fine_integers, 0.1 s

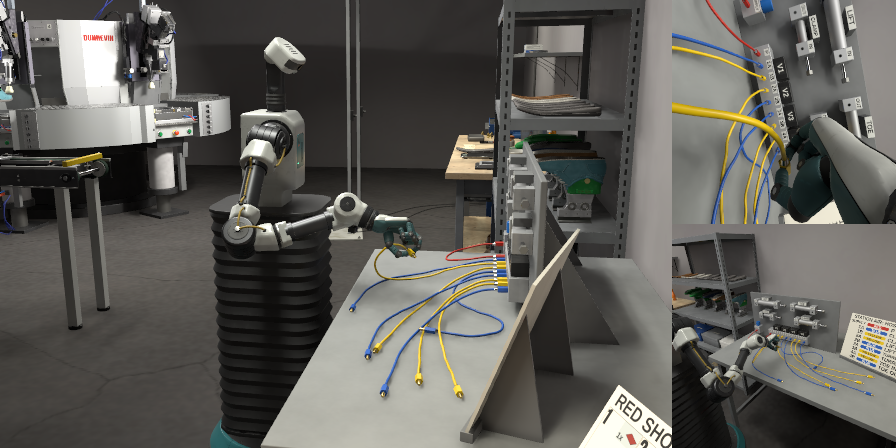R 482 -380 132, 53 -41 -74, 81 51 29, 3, tips 18 34 106, 19 58 108, 7 45 63, -10 43 55, -22 42 51. Base. Camera 667 -2248 651, -20 95 -22, 98 20 -1
48243,-38025,13182,12692,20521,-931,262,1828,3395,10645,1854,5849,10765,659,4466,6270,-973,4346,5533,-2195,4165,5053,0,0,0

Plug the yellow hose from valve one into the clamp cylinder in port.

50730,-34777,14178,11215,21092,624,0,2027,5382,9340,2224,4049,9564,656,4463,6278,-984,4370,5520,-2146,4142,5092,-5,-21,-2
